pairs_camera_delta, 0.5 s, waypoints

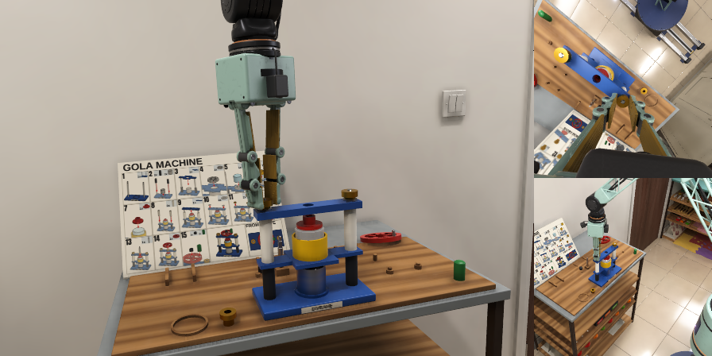R -6 27 731, 6 98 17, -72 16 -68, 30. Base. Camera 1270, -6 -98 -18

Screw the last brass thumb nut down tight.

position x=+0 y=+0 z=+0 rotation rx=+0.2 ry=-0.3 rz=+0.5 grip=+10 | base forward=+0 left=+0 turn_left=+0.0
